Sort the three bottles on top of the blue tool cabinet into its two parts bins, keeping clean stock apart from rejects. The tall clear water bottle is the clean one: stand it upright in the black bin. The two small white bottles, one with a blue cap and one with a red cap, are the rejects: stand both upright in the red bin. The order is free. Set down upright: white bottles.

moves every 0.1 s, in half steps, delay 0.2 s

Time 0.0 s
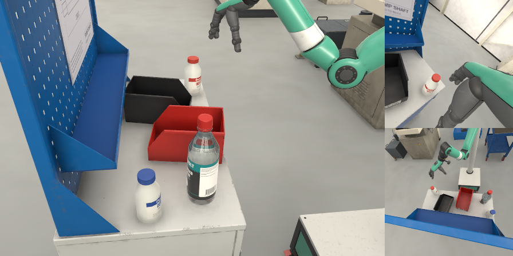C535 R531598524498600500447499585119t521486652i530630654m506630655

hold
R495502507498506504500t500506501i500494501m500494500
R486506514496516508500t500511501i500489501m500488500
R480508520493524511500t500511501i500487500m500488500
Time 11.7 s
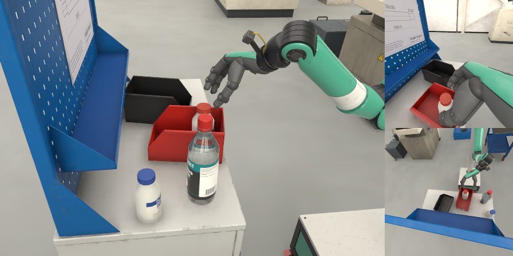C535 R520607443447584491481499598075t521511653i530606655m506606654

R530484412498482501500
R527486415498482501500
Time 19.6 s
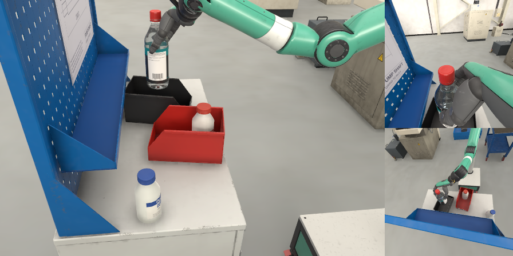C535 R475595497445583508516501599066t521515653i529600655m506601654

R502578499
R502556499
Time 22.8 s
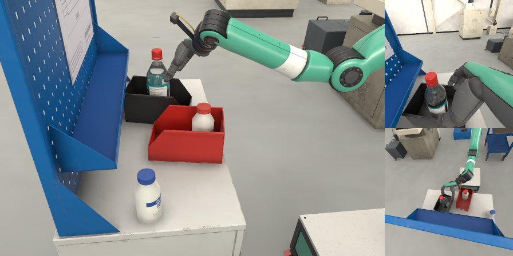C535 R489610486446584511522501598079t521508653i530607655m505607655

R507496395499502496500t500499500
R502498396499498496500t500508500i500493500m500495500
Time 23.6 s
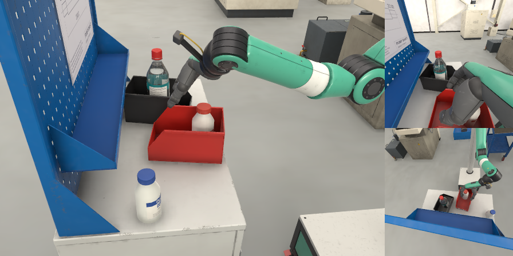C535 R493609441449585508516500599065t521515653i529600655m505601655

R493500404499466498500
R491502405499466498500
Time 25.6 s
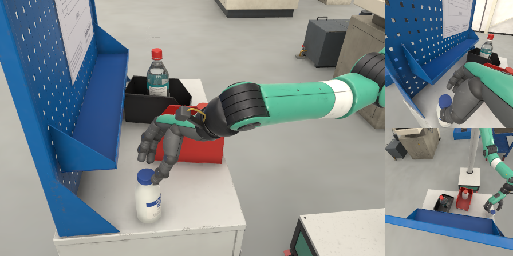C535 R481624384455587479458500591055t521520654i529595655m506595655

Rt500499500i500501500
hold
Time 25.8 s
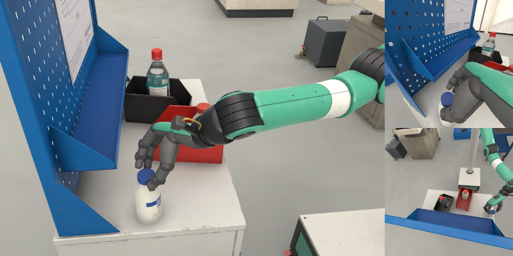C535 R480627384455587479458500591050t522523653i529593655m506594654

Rt500503500i500497500m500497500
Rt500505500i500495500m500495500
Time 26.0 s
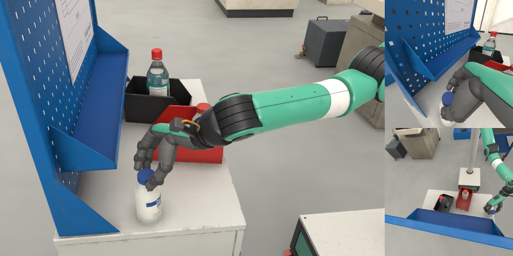C535 R479627384454587479458500591049t521524653i529592655m506593655

Rt500505500i500495500m500495500
Rt500505500i500495500m500495500
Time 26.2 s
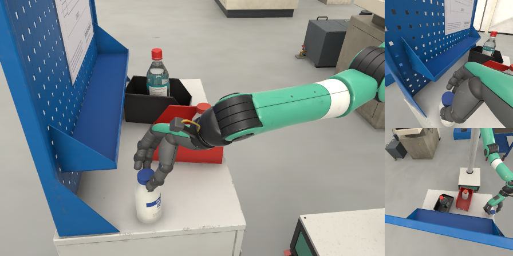C535 R479627384454587479458500591049t521524653i529592655m506593655

Rt500504500i500495500m500495500
Rt500499500i500495500m500495500
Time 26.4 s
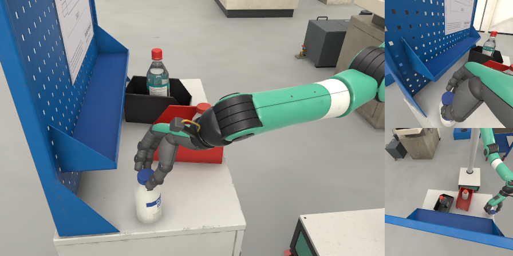C535 R479627384454587479458500591041t522527653i529588655m506589655

Ri501500500m500495500
Rt500502500i500499500m500499500
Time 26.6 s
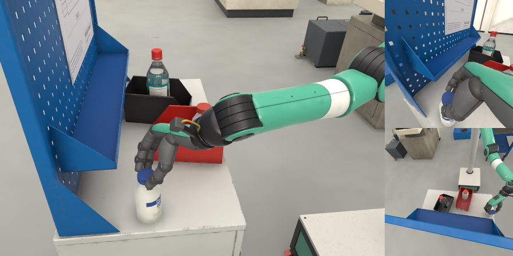C535 R479627384454587479458500591036t522529654i529586655m506586655

Rt501512498i500494499m500499499
Rt501520496i500489497m500496498
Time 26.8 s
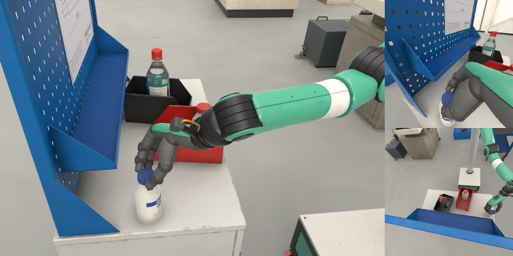C535 R479627384454587479458500591036t521527654i530584655m506583655

Ri500488497m500494498
Rt501518496i500488497m501493498
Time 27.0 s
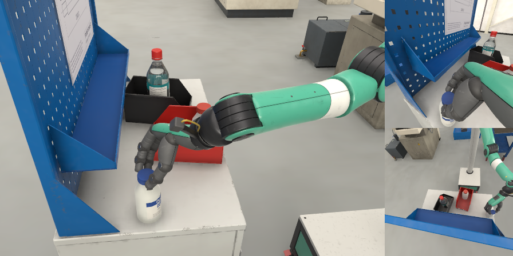C535 R479627384454587479458500591034t522529654i530584655m506584655

Ri499488497
Rt502519495i499488497
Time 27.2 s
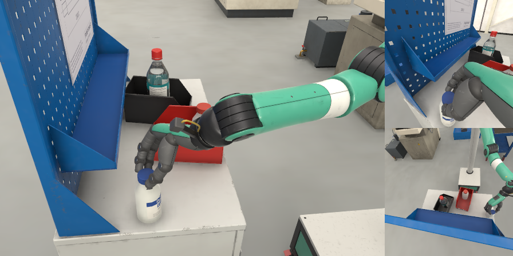C535 R479627384455587479458500591032t521531653i530583655m505584654

Rt502520495
R500496500i500487497m500493498
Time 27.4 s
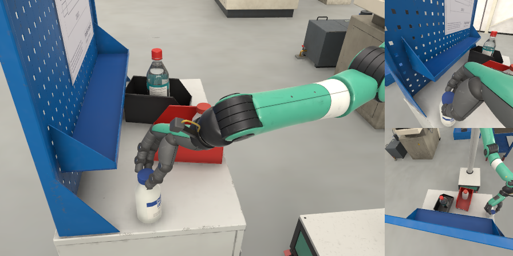C535 R479627384455587479458500591032t521531653i530583655m506583654

R500482500t502520495
R501464502t502521495i499486496
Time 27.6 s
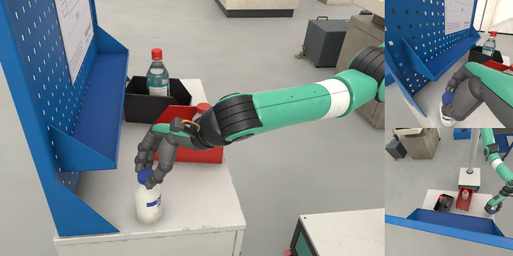C535 R479627384455587479458500591032t521531653i530583655m506583654

R504446515500502500500t502523494i499484495m500492497
R506432533500504500500t503525493m500491497
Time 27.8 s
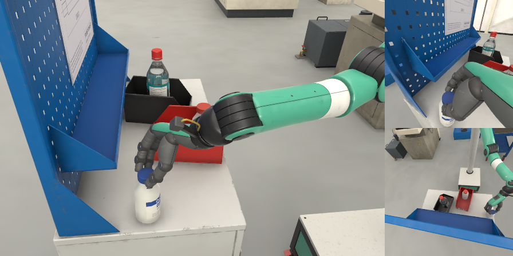C535 R479626384455587479458500591032t521531653i531583655m506583655

R509428554500506500500
R514432566500506500500
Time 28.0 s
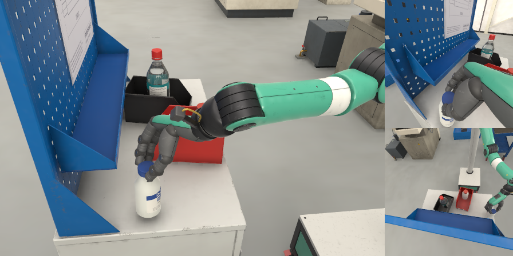C535 R480620385454587479458500591032t521531653i530583655m505583655

R515436574500508500500
R515436577500510500500
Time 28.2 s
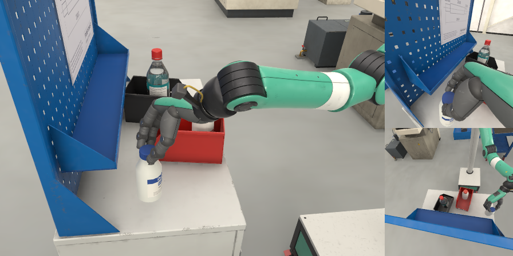C535 R481612391454586480460500592031t521531653i530583655m505583654

R515440580502510499500
R516446584502512499500
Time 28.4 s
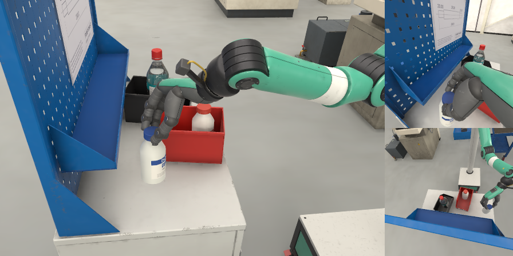C535 R483605399453586481463500593031t521531653i530583655m505583654

R515454587500512500500
R517462589500510500500
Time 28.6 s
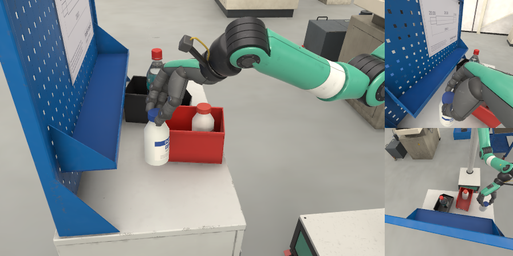C535 R484598408453586483466500594031t521531653i530583655m505583654

R516472594502510499500
R517484596502510499500
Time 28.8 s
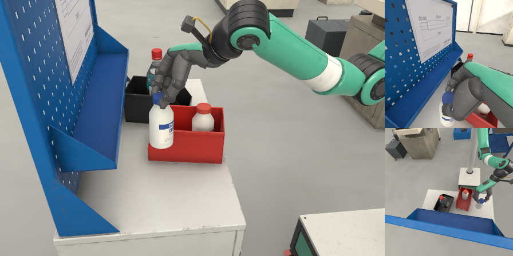C535 R487592420452586485471500596031t521531653i530583655m505583654

R516492592500508500500
R513498581500506500500
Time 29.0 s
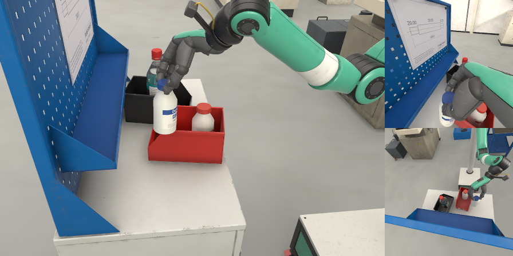C535 R488590428451586487474500597031t521531653i530583655m505583654

R510502561502506499500
R507502541
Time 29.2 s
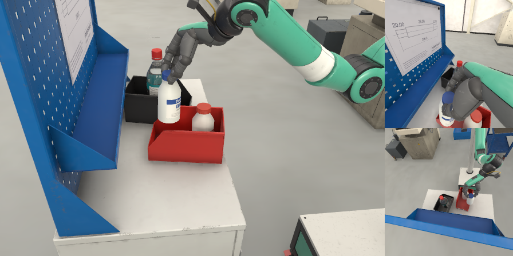C535 R490589439451586488477500597031t521531653i530583655m505583654

R505500519
hold
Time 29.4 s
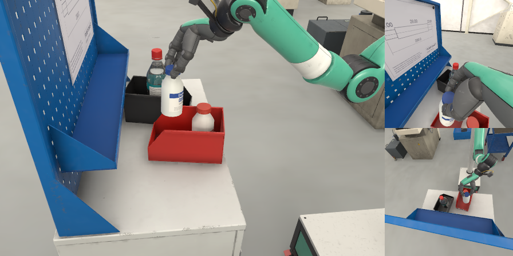C535 R491590446451587489479500598031t521531653i530583655m505583654

hold
R500498500
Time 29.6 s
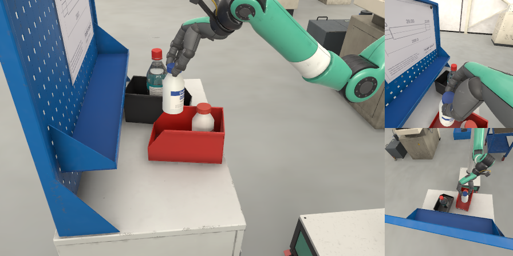C535 R492590449451587490479500598031t521531653i530583655m505583654

hold
hold
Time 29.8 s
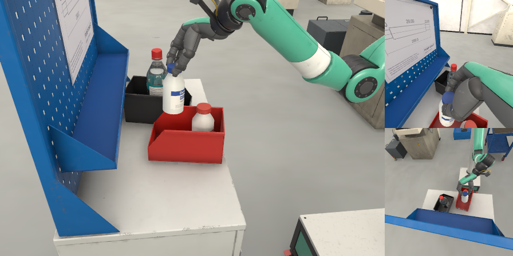C535 R492590448451587490479500598031t521531653i530583655m505583654

hold
R500518500
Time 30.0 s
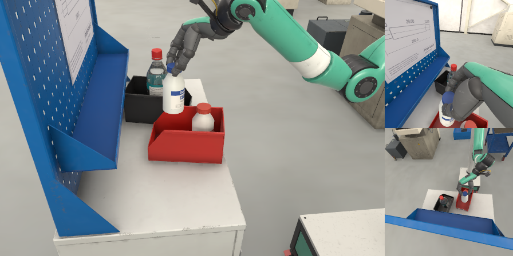C535 R492590448451587490479500598031t521531653i530583655m505583654

R499540498500500497500
R497568500503500495500
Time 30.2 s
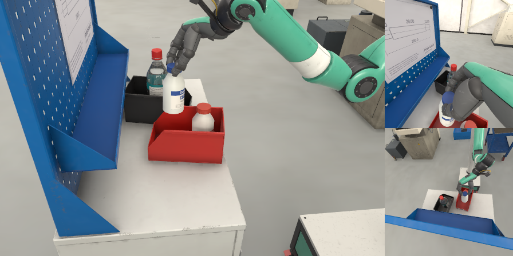C535 R492590449451587490479500598031t521531653i530583655m505583654

R497586500503500495500
R499600498502500496500
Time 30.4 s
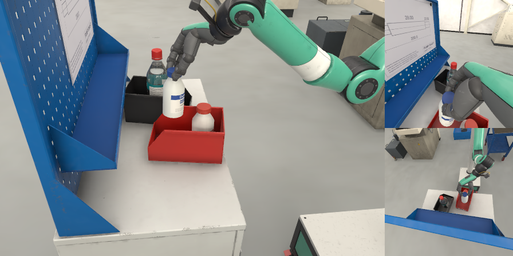C535 R492594448452587490480500598031t521531653i530583655m505583654

R502598499
R503582500
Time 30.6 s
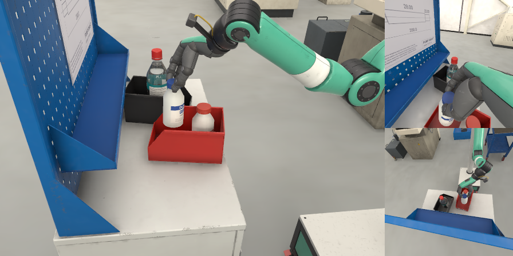C535 R491604448454589492480499598031t521531653i530583655m505583654

R501560502
R500540500
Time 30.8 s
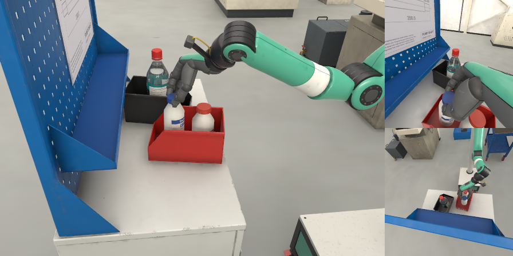C535 R491616448455589492479498598031t521531653i530583655m505583654

R500526500t503519496i499488497m501494498
R500512500t501506499i500496499m500498499
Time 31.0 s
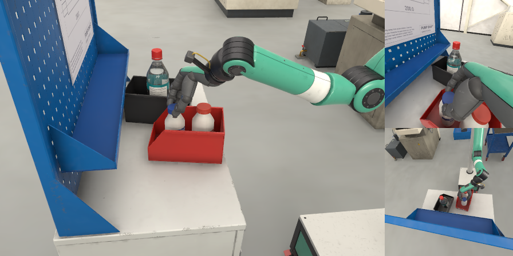C535 R491623448455589492479498598031t521531653i530583655m505583654

Rt500499500i500501500m500501500
Ri500501500
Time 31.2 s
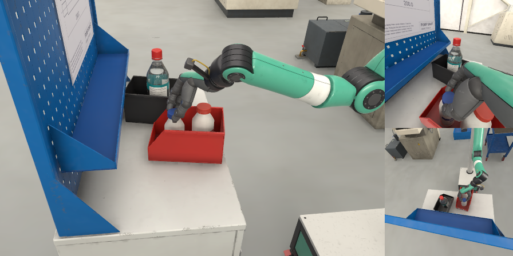C535 R491626448455589492479498598031t521531653i530583655m505583654

Rt500499500i500502500m500502500
Rt500498500i500502500m500503500
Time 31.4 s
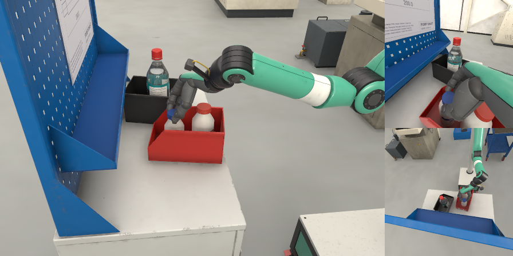C535 R491626448454589492479498598035t521529653i530584655m505584655

Rt500495500i500506500m500507500
Rt500491500i500508500m500509500
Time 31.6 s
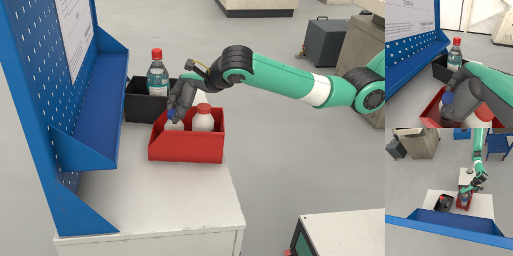C535 R491626448455589492479499598036t522529653i530585655m505585655

Rt500494500m501507500
Rm501503500
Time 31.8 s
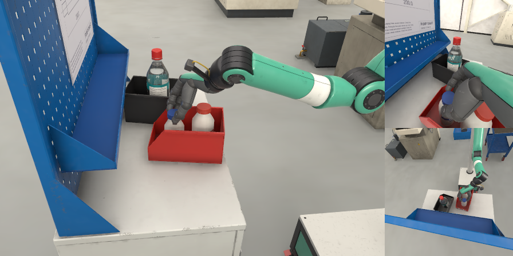C535 R491627448455589492479499598040t521527653i530588655m505588655

hold
hold
